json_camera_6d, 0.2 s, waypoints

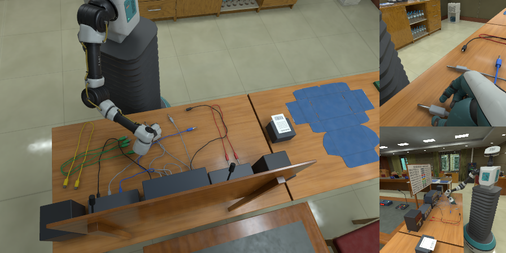R -227 6 1330, -41 -12 90, 82 -48 32, 14, tips 15 26 124, 15 68 125, 6 43 74, -10 40 66, -21 39 59. Base. Camera 1231, 8 -45 -89
{"arm": {"position": [-0.227, 0.006, 1.330], "rotation": [-0.392, -0.872, -0.294, 0.821, -0.475, 0.316], "gripper": 0.014, "thumb": [0.015, 0.026, 0.124], "index": [0.015, 0.068, 0.125], "middle": [0.006, 0.043, 0.074], "ring": [-0.010, 0.040, 0.066], "little": [-0.021, 0.039, 0.059]}, "base": [0.000, 0.000, 0.000]}

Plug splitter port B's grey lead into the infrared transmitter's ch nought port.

{"arm": {"position": [-0.227, 0.011, 1.341], "rotation": [-0.389, -0.874, -0.290, 0.824, -0.472, 0.315], "gripper": 0.014, "thumb": [0.015, 0.026, 0.124], "index": [0.015, 0.068, 0.125], "middle": [0.006, 0.043, 0.074], "ring": [-0.010, 0.040, 0.066], "little": [-0.021, 0.039, 0.060]}, "base": [0.000, 0.000, 0.000]}
